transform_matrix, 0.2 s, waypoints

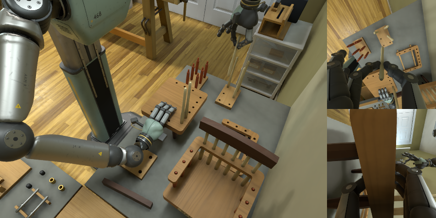R 428 -67 133, 1 100 1, -1 -1 100, 20, tips 0 -19 145, 23 18 146, 0 18 146, -23 18 146. L 551 226 318, 1 1 -100, 87 -48 0, 3, tips 0 12 144, 23 -83 142, 0 -9 146, -23 -83 142. Base. Camera 694 -522 823, -33 52 -79, 84 54 0
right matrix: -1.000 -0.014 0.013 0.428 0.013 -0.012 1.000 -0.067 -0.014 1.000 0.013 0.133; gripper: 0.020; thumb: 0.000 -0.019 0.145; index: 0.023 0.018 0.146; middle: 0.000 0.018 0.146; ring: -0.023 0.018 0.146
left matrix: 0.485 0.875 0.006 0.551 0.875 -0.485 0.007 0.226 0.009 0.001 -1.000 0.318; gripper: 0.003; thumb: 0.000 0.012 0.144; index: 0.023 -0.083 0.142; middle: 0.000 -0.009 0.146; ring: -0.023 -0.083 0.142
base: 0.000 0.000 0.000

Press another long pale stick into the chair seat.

right matrix: -1.000 -0.005 0.014 0.426 0.014 0.000 1.000 -0.068 -0.005 1.000 0.000 0.126; gripper: 0.005; thumb: 0.000 0.007 0.132; index: 0.023 -0.002 0.137; middle: 0.000 -0.001 0.138; ring: -0.023 -0.002 0.138
left matrix: 0.316 0.949 -0.012 0.527 0.949 -0.316 0.007 0.121 0.002 -0.014 -1.000 0.328; gripper: 0.000; thumb: 0.000 -0.001 0.139; index: 0.023 -0.077 0.145; middle: 0.000 0.011 0.136; ring: -0.023 -0.077 0.145
base: 0.000 0.001 0.000
